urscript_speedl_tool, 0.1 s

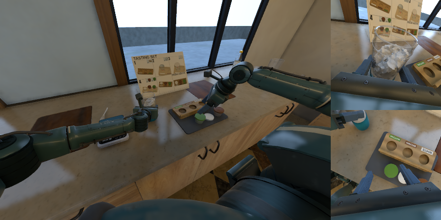R 180 315 432, -36 88 29, 44 -11 89, 75. L -87 365 494, 5 35 94, 100 0 -5, 67. Base. Camera 444, 0 62 79, 100 0 0

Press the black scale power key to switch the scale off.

speedl(in_tool([0.085, -0.142, 0.040, -0.09, -0.19, 0.66]), a=5) # right
rq_move(81) # right
speedl(in_tool([-0.008, -0.007, -0.004, 0.00, 0.00, 0.00]), a=5) # left
rq_move(24) # left
set_base([0.000, 0.000, 0.00])
